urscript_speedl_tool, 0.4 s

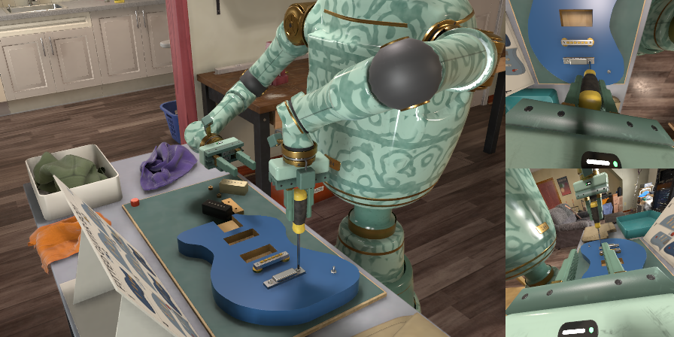R -43 527 1074, 58 7 -81, -81 0 -58, 44. L 77 524 852, 0 100 0, 95 0 30, 28. Base. Camera 733, -1 44 90, 100 3 0

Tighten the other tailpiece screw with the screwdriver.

speedl(in_tool([0.000, 0.000, 0.000, 0.00, 0.00, 0.00]), a=5) # right
rq_move(152) # right
speedl(in_tool([0.005, 0.001, 0.000, -0.01, 0.01, 1.98]), a=5) # left
rq_move(213) # left
set_base([0.000, 0.000, 0.000])
